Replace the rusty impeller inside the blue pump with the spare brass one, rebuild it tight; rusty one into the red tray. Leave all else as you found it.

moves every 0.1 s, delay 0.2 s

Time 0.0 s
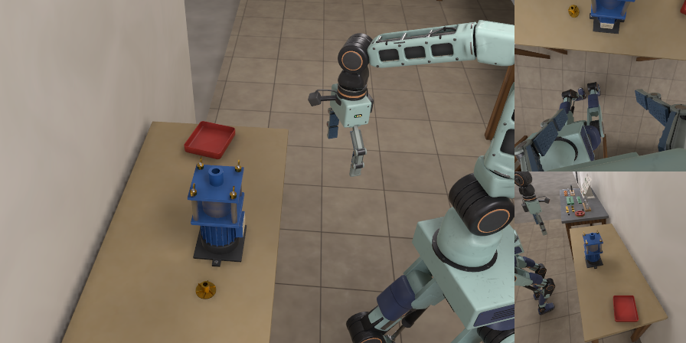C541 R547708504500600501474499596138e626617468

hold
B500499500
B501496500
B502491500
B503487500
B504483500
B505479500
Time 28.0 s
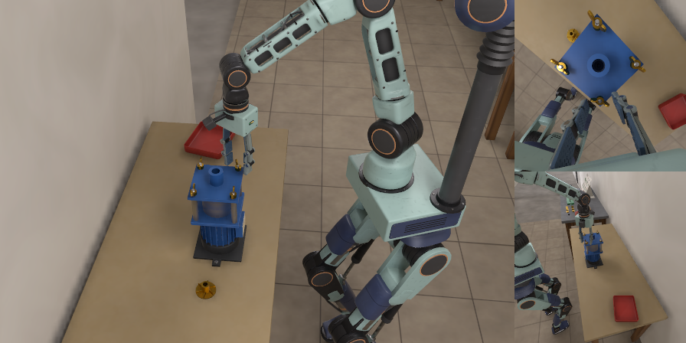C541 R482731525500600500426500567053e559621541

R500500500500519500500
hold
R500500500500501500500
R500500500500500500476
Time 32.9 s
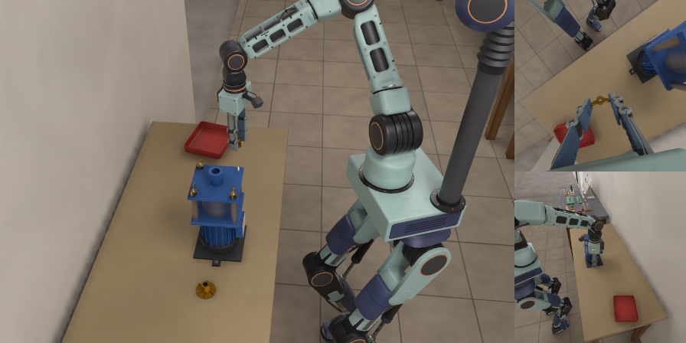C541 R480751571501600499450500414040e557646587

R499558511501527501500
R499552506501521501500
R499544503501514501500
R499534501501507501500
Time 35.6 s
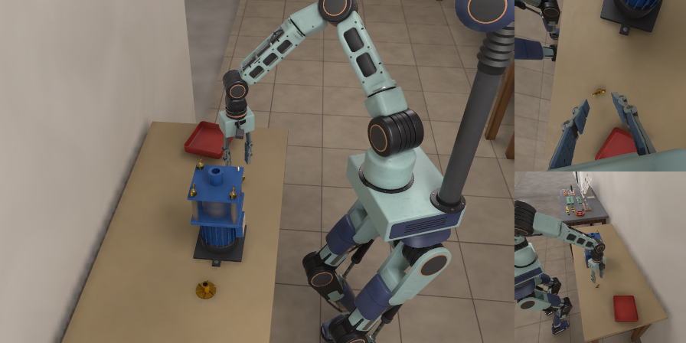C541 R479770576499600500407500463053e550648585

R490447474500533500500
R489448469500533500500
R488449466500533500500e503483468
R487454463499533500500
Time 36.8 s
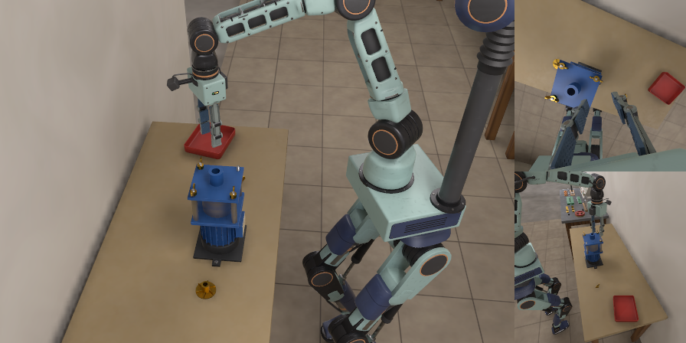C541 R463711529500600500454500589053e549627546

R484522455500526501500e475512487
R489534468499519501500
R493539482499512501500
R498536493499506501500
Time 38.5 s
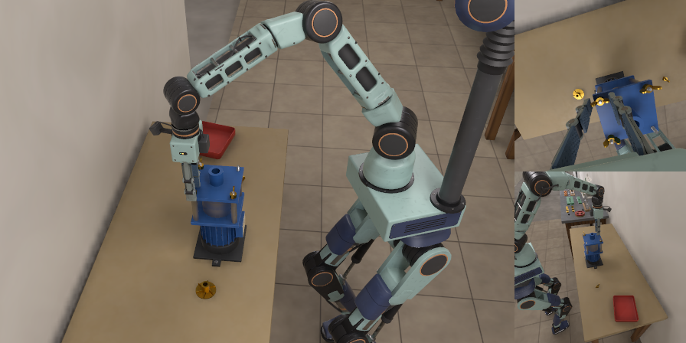C541 R454732501500600500509500600040e530635537

R500500500500449500500
R500500500500447499500
R500500499500447499500
R500500499499446499500e493510516
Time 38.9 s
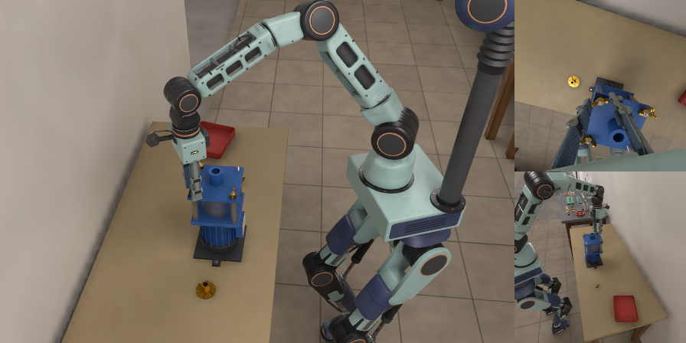C541 R454732501500600500448500585040e529638542

R500500499499447499500
R500500499499447499500
R500500499499446498500e491514515
R500500499500447498500
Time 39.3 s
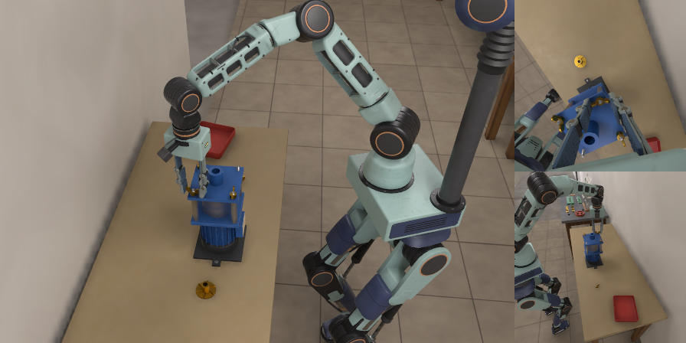C541 R454732501499600501402499522040e527641548

R500500498500446498500
R500500498500447498500e490516513
R500500498500446498500
R500500498500446498500
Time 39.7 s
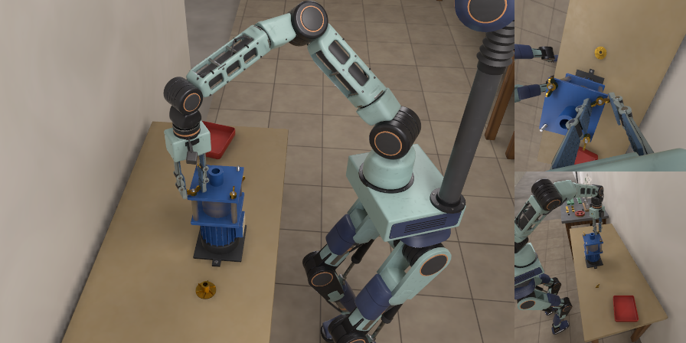C541 R454732501499600500417499445040e524646553

R500500498500447499500e491516510
R500500498500446499500
R500500498500448499500
R501500498500455499500e492514506
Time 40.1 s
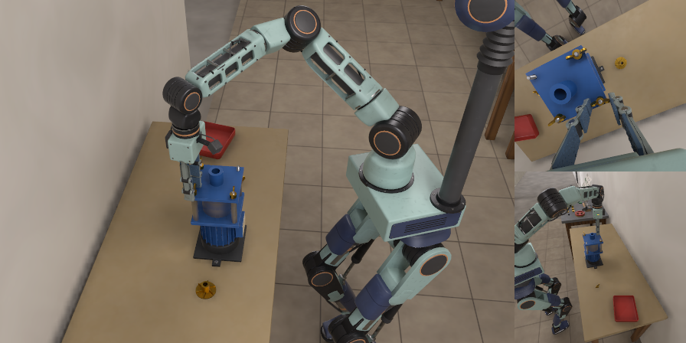C541 R454732501499600500484500401040e520653559

R501500498500464499513
R501500498500480500500
R500500498500493500500
hold
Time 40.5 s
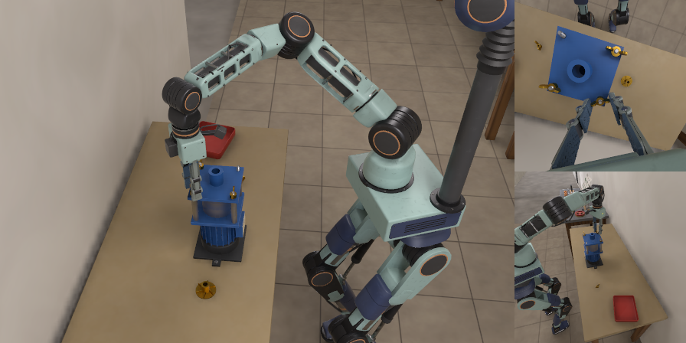C541 R454732501500600500552500415043e518658563

R500501500500503499500
R501500500500518500500
R500500500500534500500
R500500501500545500500e505489493
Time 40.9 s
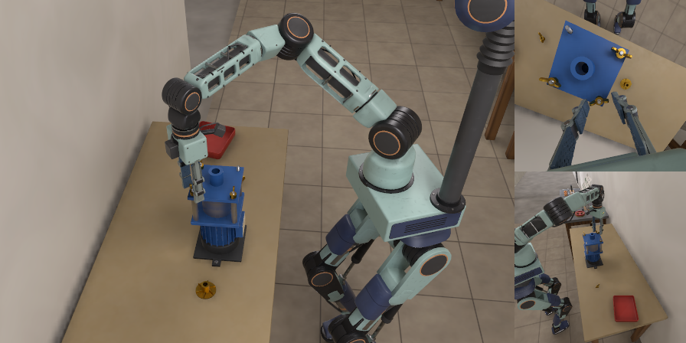C541 R454732501500600500550500414053e518658562

R500500500500552501500
R500500500501553501500e507486491
R500499500500555500500
R500500500500554500500
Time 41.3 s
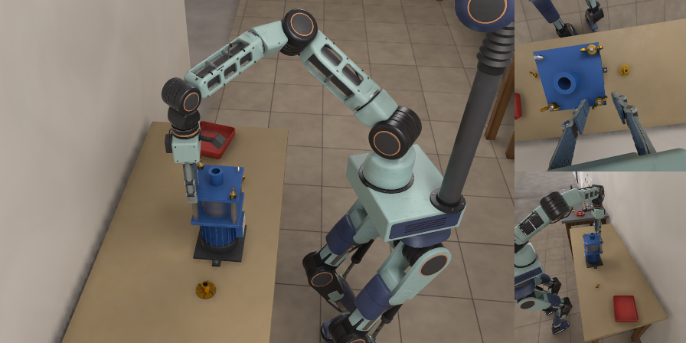C541 R454732501500600500493500400053e520653559

R500500501500553501500
R500499500500554501500e507487488
R500499501500555500500
R500500501500554500500
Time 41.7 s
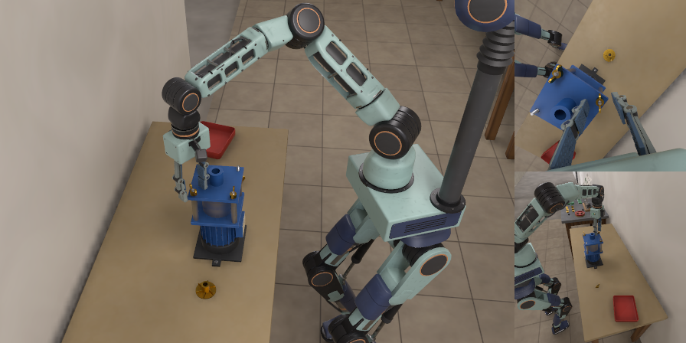C541 R454732501500600500423500437053e523647554

R500500500501554501500e506489487
R501500500501554500500
R500500500500555500500
R500499500500554501500
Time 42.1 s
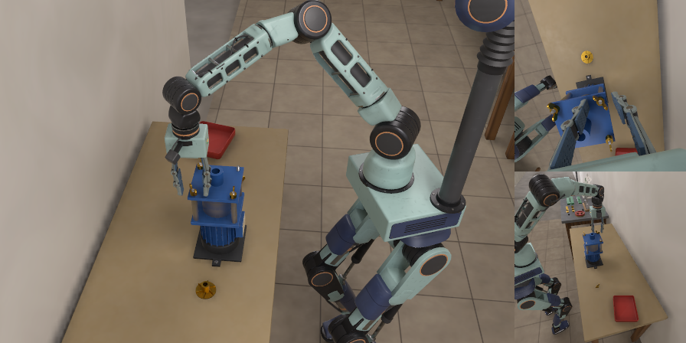C541 R454732501500600500401500514053e526642548

R500499500500554501500
R500500500500554500500e504494488
R499500500500555500500
R500500500500555500500
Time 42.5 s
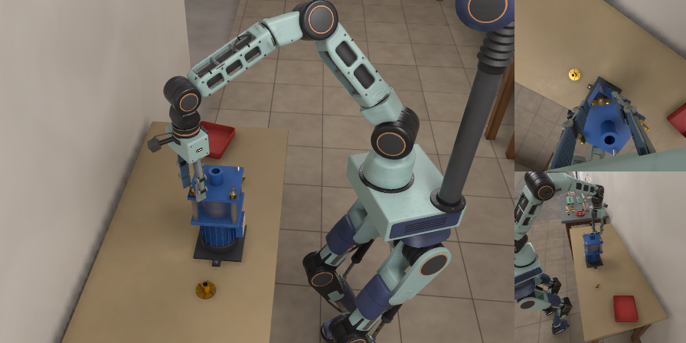C541 R454732501500600500451500587053e529637540

R501499500500553501500
R500499500501553501500e504496489
R500500500500554500500
R500500500500554500500
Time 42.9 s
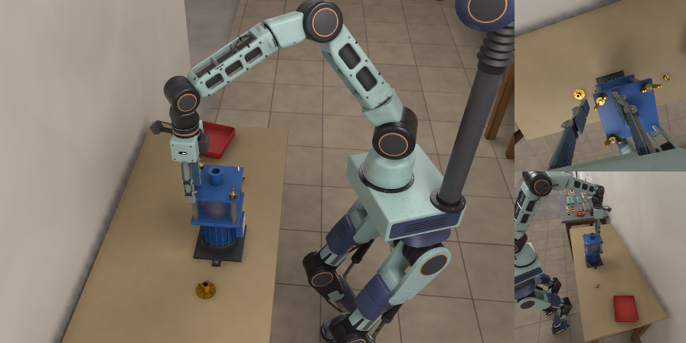C541 R454732501500600500521500598053e531635536

R500500500500554500500
R500500500500555500500
R499500501501555501500
R500499500501553501500e503498491
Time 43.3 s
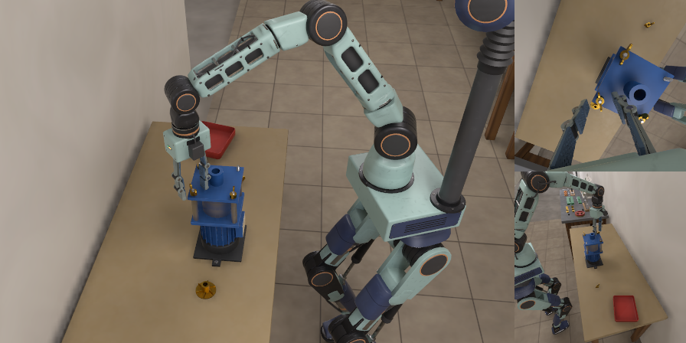C541 R454732501500600500591500541053e532633529

R500500499500554500500
R500500501500554500500
R500500500500552501500
R500500499500545501500
